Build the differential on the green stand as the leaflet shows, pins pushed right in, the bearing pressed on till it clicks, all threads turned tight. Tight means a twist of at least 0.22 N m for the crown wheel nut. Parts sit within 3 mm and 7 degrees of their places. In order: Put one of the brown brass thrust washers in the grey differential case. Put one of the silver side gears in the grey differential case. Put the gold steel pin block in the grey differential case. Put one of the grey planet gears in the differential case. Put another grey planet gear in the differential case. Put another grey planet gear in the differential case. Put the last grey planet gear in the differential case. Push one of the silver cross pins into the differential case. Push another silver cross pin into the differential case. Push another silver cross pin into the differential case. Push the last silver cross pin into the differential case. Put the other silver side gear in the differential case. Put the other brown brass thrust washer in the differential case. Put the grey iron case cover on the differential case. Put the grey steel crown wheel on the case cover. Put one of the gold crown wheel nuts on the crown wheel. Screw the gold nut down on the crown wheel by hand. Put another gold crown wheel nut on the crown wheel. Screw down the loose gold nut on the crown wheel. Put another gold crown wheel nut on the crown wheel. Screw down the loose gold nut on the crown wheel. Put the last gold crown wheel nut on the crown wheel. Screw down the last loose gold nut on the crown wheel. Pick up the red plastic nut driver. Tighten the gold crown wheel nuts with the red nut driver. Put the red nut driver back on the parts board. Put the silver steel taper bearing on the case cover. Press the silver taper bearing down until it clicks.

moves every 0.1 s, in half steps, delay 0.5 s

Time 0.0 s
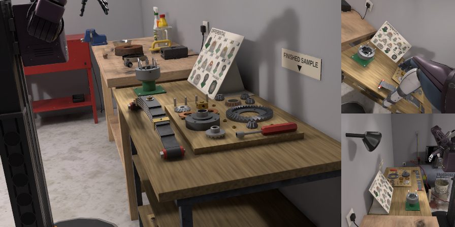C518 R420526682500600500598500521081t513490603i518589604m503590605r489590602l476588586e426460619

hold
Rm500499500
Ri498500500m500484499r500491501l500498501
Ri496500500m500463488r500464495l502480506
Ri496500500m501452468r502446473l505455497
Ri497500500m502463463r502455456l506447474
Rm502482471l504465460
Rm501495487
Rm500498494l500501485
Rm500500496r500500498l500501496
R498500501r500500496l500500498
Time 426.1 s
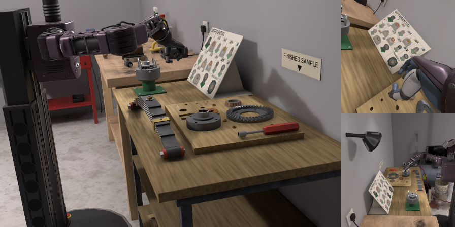C518 R502580662504600506579493561014t514520590i514556591m506537562r492534555l482533550e456543582

R543540415495526503500t500499500i500501500
R535568430496520502500
R526588448496516502500
R517594461498512501500e495532494
R513590472498510501500e497534499
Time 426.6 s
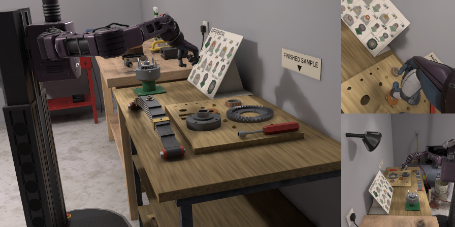C518 R515581636502600503592497538012t514522591i514557592m505537562r492534556l482533550e450543573

R508568480e497526499
R506546488497504499500e502520504
R502520495
hold
R498500501
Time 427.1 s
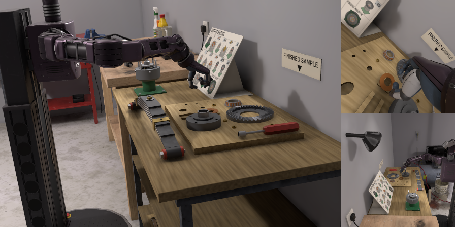C518 R521600622500600501597500526013t514522591i514557592m505537562r492534556l482533550e449550571

hold
hold
hold
hold
hold
hold
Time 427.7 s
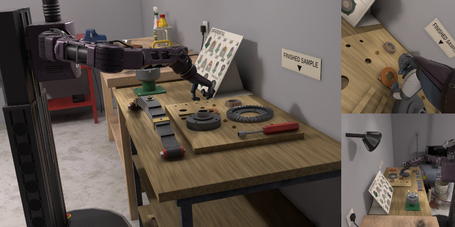C518 R523609620500600500597500524013t514522591i514557592m505537562r492534556l482533550e449554572

hold
R497496504
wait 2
R499500503
hold
R499502503
R499512503
R497528504
R497540504
R497544504502502499500
R499536503
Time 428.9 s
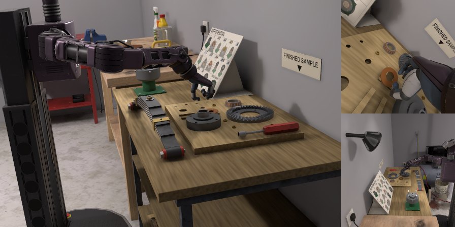C518 R523609620500600500597500524013t514522591i514557592m505537562r492534556l482533550e449554572

R497530504500500500500
R498524501
R498520501t501505500i501495500
R498512501
Ri500495500
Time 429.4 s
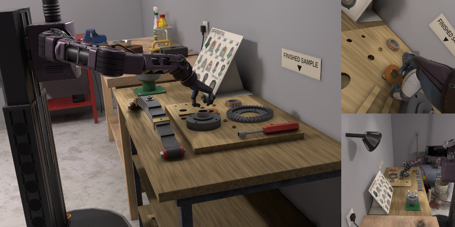C518 R523617620500600500597500523013t514522591i514557592m505537562r492534556l482533550e449559573

Ri500495500
Rt500497500i500499500
Rt500500498i501497498r500500499l500500499
Rt500504497i501495497m500500497r500500497l500500498
Rt500507497i501493496
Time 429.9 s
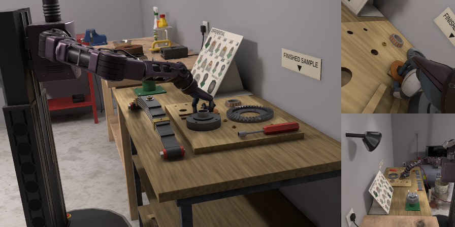C518 R523623620500600500597500523008t514525591i515554592m505537562r492534556l482533550e449561574

R498496501l501500498
R497482504t501507498i501493497m500500497r500500498l501501498
R496466506500498500500r500500498
R493458512500494500500m500500497r500500498l500500498
R488456521498490501500t501508497i501492497m500500497r500500498l500500498
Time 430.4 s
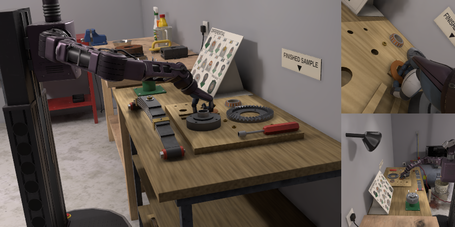C518 R523623620500600500597500523006t515525590i515551591m505537562r492534555l482533549e449561574

R477458540496480502500r500500498e505476502
R467458560497470504500e510470506
R456456579495462504500m500500498r500500498l500500498
R451452592494456505500
R448452596494452505500
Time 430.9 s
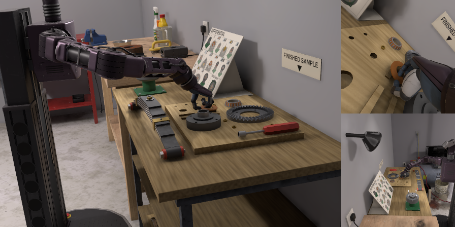C518 R522616622500600500597500526005t515526590i515550591m506537557r492534551l482533546e449558573

R447452597494450505500
R447450597494452505500m500501499r499501499l500501499
R447450597494452505500
R446450599494452505500e531468556
R447450597495452504500e529468561
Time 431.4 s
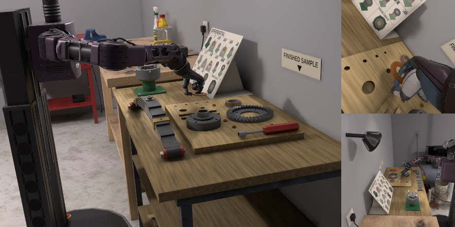C518 R514606637498600496586504550004t515527590i515550592m506537554r492534549l482534544e452553576

R447452597495452504500i502492495r500501500l500501500e528470568
R446454595494450505500
R447448597494452505500
R446452595494454505500
R449456589495456504500
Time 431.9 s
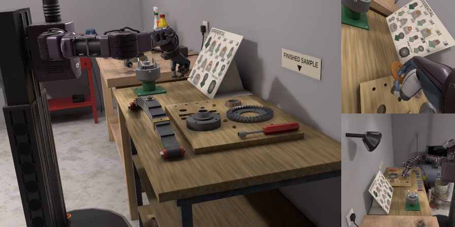C518 R499592664497599488553512584005t515527590i515550592m506538552r491535547l482534543e461544590

R457462576495462504500e506470577
R468472558497472504500e500464560
R478480537498482501500e498472541
R489490519500490500500
hold
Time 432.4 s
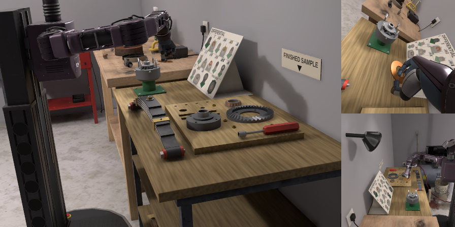C518 R486581688499598481513519597005t514527590i516549591m506538552r491535547l481535543e467538612

hold
hold
hold
hold
R497500499
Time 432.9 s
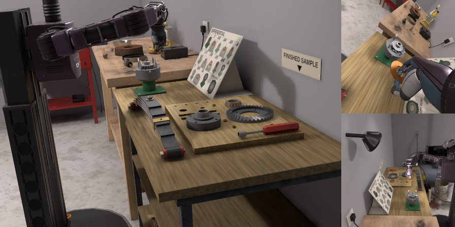C518 R480575699501598479494521598005t514527590i516549591m506538552r491535547l481535543e467533621

hold
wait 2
B500501501
B499509511
B498524528
B496539545
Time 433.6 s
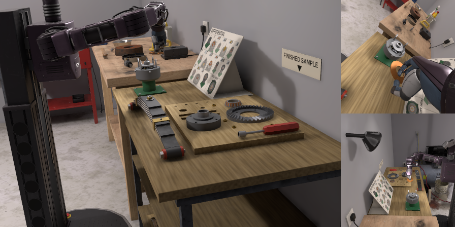C518 R480575698501598480494521598005t514527590i516549591m506538552r491535547l481535543e467533621

B494546553
Rt502507498r500501499 B494543550
B496531537
B499515518
hold
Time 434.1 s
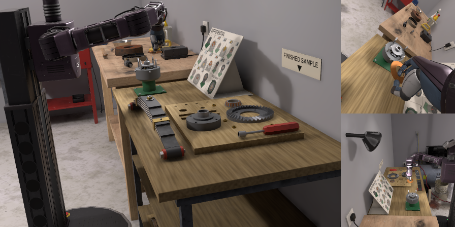C518 R476575713502598480487520597005t514527590i516549591m506538552r491535547l481535543e468533636

hold
hold
hold
hold
hold
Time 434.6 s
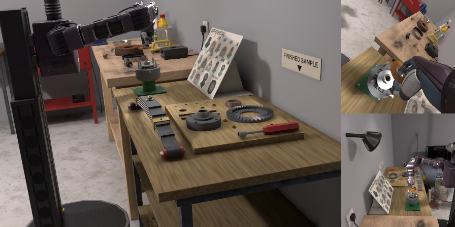C518 R467575739505598480477521595005t515526590i516549591m506538552r492536547l481535543e468533660

hold
hold
hold
hold
R497514499501500497500
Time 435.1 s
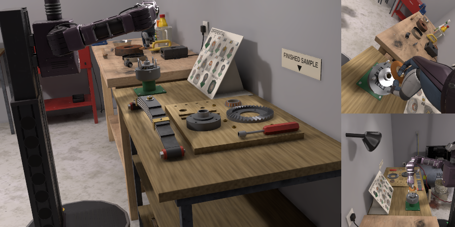C518 R467575738505598480477521595005t515526590i516549591m506538552r492536547l481535543e468533659

R496532497501498493500
R496548495504498489500
R494554496504498489500
R494550496503498492500
R496538497504500494500
R497526499505500497500
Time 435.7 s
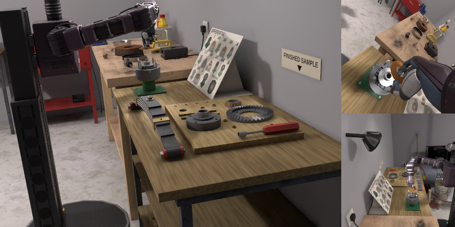C518 R467578738506598480477521595005t515526590i516549591m506538552r492536547l481535543e468535659

R497518499507500501500
R499514498512500503500
R498514496514500502500
R499516494512500503500t501509496i500494498
R499516494511500504500t501507497i500496500e502516481
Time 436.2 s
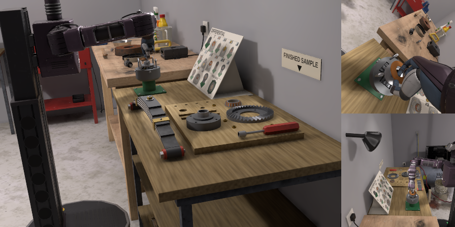C518 R467589737513598483477519595005t515526590i516549591m506538552r492536547l481535543e469540656

R500516496t500503499i500499501e501510488
Rt500499500i500501501e500506496
Rt500497500i500503501
Rt500495500i500505502
hold
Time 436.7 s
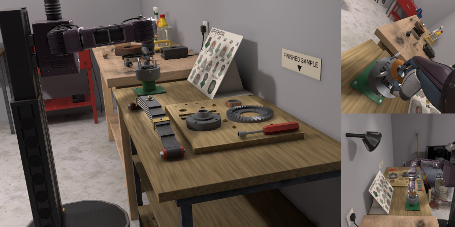C518 R467591737512599494477509597005t516525591i516548588m506538552r492536547l481535543e470544651

Rt500498500
Ri500505505
hold
Ri499505506
Ri499505506
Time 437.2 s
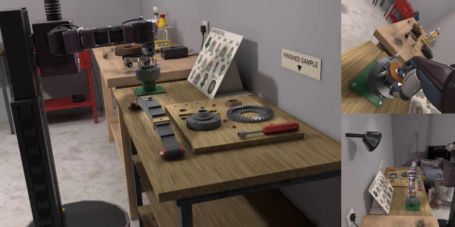C518 R467592737510599497477505597010t516521591i516550586m506538552r492536547l481535543e470545650

Ri499506506
Ri499506506
R500512500i499507506
R500504500
R500494500i499507507
R499486503499500503500i499507506
R499476503500500504500i499505503
R499466503503500507500
R499456503505500511500t499501499i500498497m500499504r500500501l500500502
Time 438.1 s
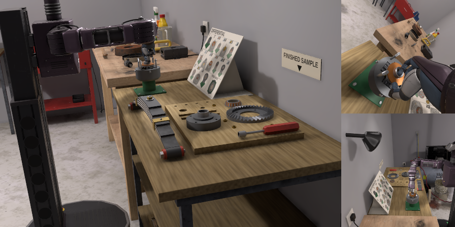C518 R467592736510599497477505597012t516520591i516552588m506538552r492536547l481535543e470545649

R499462503503500512500i500498497m500499505r500498505l501498504
R499470503503500510500r500499504l501498505
Ri499500500m500500505r500498506l500499503
R498494501501500502500m500500505
Rr500499504l500500501
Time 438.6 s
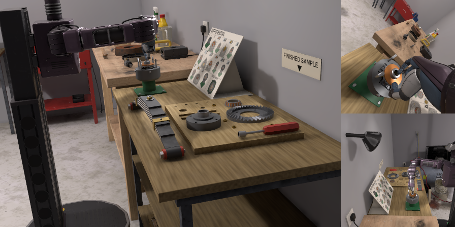C518 R467586736506600498477503597016t516520591i515559594m506538552r492536547l481535543e470543649

Rr500500502l500500501
Rm500500501
Rr500500501l500500501
R496500502
Rl501499502
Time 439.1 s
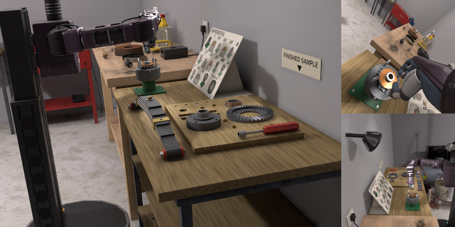C518 R467581737500600500477500597013t515521590i514557592m506537560r492534554l481534547e470543649

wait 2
R505490487500504500500t498490501i498512500
R513480467500510500500t498483507i498521510e498484463
R523470442500518500500t499479512i499528512e494472436
R532466423500526500500t499477511i500519510e490474423
R540472408500530500500t502482506
R543484400500532500500t500490502i501504500
R545492394498534501500
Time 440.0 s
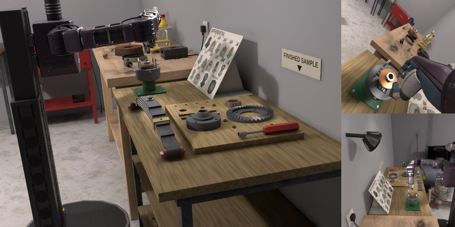C518 R468579735500600500478500598020t514517591i513563592m506537562r492534556l482533550e470541645

R545496394498534501500t499499500
R545498396499534498500e461496414
R544500397499534498500
R544500397498534501500
R546500393498534501500
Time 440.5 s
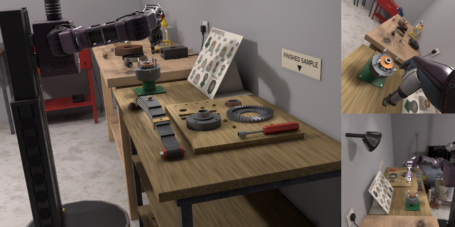C518 R478573713500600501503499600060t514490603i513588604m506537562r492534556l482533550e465538622

R547498395498534501500
R545498394499534498500
R545498396499534498500
R545500394498536501500e457502456
R545500396498534501500
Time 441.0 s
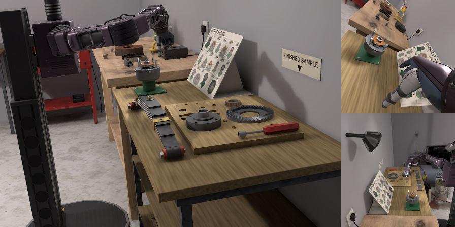C518 R490573685500600501533500594062t513489603i513590604m506537562r492534556l482533550e454540602

R545498396499534498500
R545500396499534498500
R544500397500534500500
R545500396498534501500
R547498395497534499500
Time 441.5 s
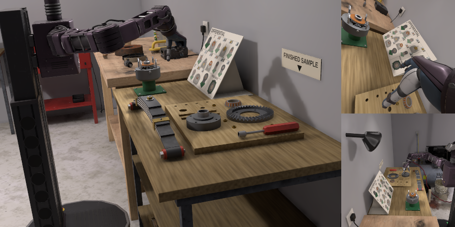C518 R501573660500600500558500582062t513489603i513590604m506537562r492534556l482533550e445541592

R545498396497534499500
R545504399499534498500e497494499
R543522404499532498500
R539544410499530498500
R532572429498524501500
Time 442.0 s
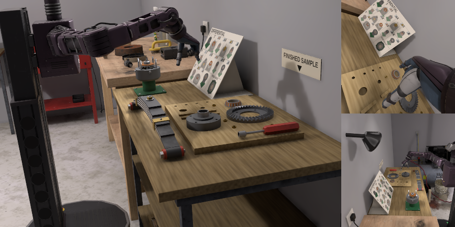C518 R514573630499600500581500558062t513489603i513590604m506537562r492534556l482533550e438543586

R525592446497520499500
R519598460497514499500
R513592467499512498500
R511570477499508498500
R506546486499506498500
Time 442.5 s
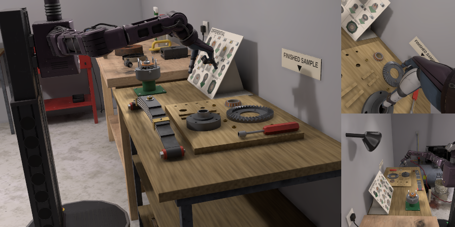C518 R525580604500600501594500533062t513489603i513590604m506537562r492534556l482533550e439545586

R502520495
hold
R498498501
hold
hold
